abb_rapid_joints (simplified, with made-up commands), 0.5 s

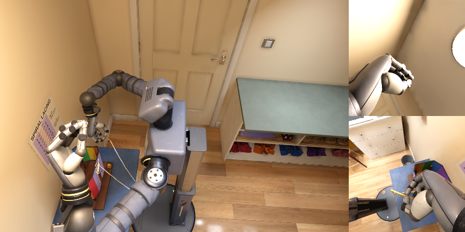R joints 72 39 -60 119 104 -86 39, 339 -50 481, -63 3 -77, 50 77 -39, 0, tips 17 37 107, 19 52 109, 6 44 68, -10 41 60, -22 41 55. L joints 95 55 -1 96 126 -42 112, 225 336 1134, -49 -60 63, -87 37 -32, 0, tips 13 -44 122, 23 -51 125, 3 -51 126, -13 -51 122, -27 -52 110. Torso joints 923. Base. Camera 46 649 1600, -4 -61 -79, -100 -3 7
T_ROB_R: MoveAbsJ [71.7,39.0,-60.4,119.0,104.3,-86.1,38.5], v10, fine, tool0;
T_ROB_R: g_MoveTo 0.0;
T_ROB_R: Set_thumb [17.4,37.3,106.8];
T_ROB_R: Set_index [18.9,52.0,108.6];
T_ROB_R: Set_middle [6.5,44.1,67.7];
T_ROB_R: Set_ring [-10.1,41.4,60.2];
T_ROB_R: Set_little [-21.9,40.8,54.6];
T_ROB_L: MoveAbsJ [94.8,55.3,-1.3,96.0,126.1,-42.3,111.9], v10, fine, tool0;
T_ROB_L: g_MoveTo 0.0;
T_ROB_L: Set_thumb [13.2,-44.4,122.3];
T_ROB_L: Set_index [22.9,-51.4,125.5];
T_ROB_L: Set_middle [3.3,-51.2,125.8];
T_ROB_L: Set_ring [-12.6,-50.6,121.7];
T_ROB_L: Set_little [-27.1,-52.3,109.7];
Set_torso [922.8];
Set_base [0.0,0.0,0.0];

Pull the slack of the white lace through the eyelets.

T_ROB_R: Set_thumb [17.5,40.2,105.6];
T_ROB_R: Set_index [20.2,48.1,106.5];
T_ROB_R: Set_middle [6.4,44.1,67.9];
T_ROB_R: Set_ring [-10.2,41.4,60.2];
T_ROB_R: Set_little [-21.6,40.8,54.7];
T_ROB_L: Set_thumb [14.0,-45.2,122.1];
T_ROB_L: Set_index [21.9,-49.4,125.5];
T_ROB_L: Set_middle [4.3,-49.1,124.8];
T_ROB_L: Set_ring [-12.6,-50.7,121.7];
T_ROB_L: Set_little [-27.0,-52.4,109.7];
Set_base [-0.1,-0.1,0.0];
